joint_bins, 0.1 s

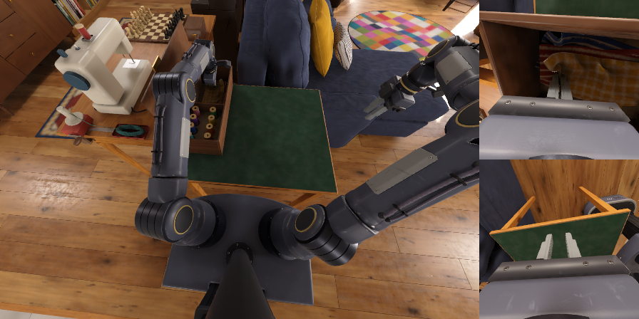R joints 26 30 3 63 -9 83 -109, 504 -442 182, 2 20 -98, -100 7 0, 26. L joints -5 69 -14 34 -8 61 92, 746 214 59, 29 0 -96, -96 -2 -29, 2. Torso joints 403. Base. Head 6 64. Camera 35 5 655, 43 4 -90, 10 -99 0

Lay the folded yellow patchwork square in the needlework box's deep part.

128 128 128 128 128 128 128 60 128 129 128 125 128 130 128 7 128 128 128 128 128 128
